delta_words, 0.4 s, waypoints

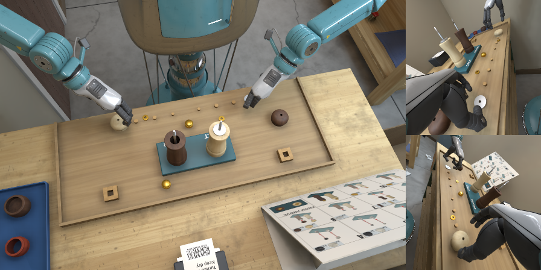R -213 736 393, 0 100 0, 86 0 -51, 64, tips 15 7 125, 24 86 126, 6 86 125. L 176 788 478, -19 98 10, 54 1 84, 26, tips 16 -19 106, 16 -75 108, 6 -44 74. Base. Camera 819, 3 91 41, 100 -4 0

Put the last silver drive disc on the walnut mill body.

R right 0 cw 1 open 1t500500500i500500500m500500500 L left 4 down 23 away 3 tipaway 0 close 1t499500501i500500500m500500500 B500500500
